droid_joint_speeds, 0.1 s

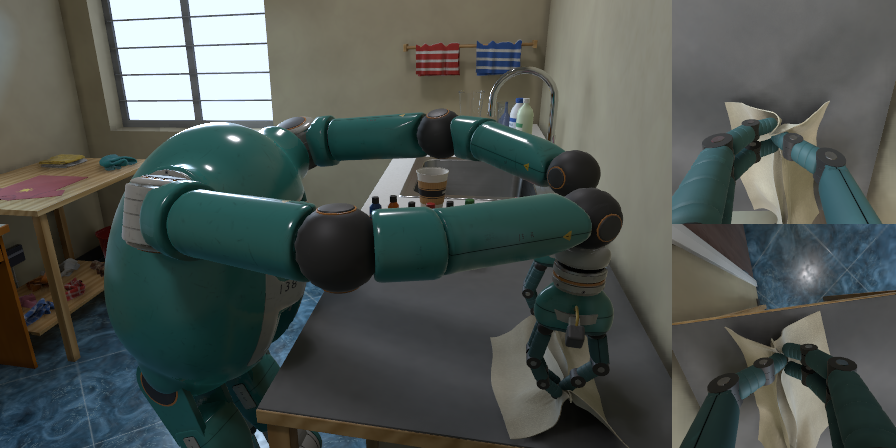R joints 103 45 -76 61 96 -90 -144, 611 -170 71, -2 0 -100, -100 -4 2, 0, tips 0 -6 143, 12 6 145, -12 7 145. L joints 114 24 -89 47 -74 86 47, 603 15 75, -1 1 -100, 100 3 -1, 0, tips 0 -5 142, 12 -15 146, -12 -12 143. Torso joints 451. Base. Camera 555 -816 524, -35 87 -35, 93 36 -4

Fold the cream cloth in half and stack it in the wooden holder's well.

[0.00, 0.00, 0.00, 0.00, 0.00, 0.00, 0.00, 1.00, 0.000, 0.000, 0.000, 0.000, 0.000, 0.000, 0.000, 0.000, 0.000, 0.00, 0.00, 0.00, 0.00, 0.00, 0.00, 0.00, 1.00, 0.000, 0.000, 0.000, 0.000, 0.000, 0.000, 0.000, 0.000, 0.000, 0.000, 0.000, 0.000, 0.00]
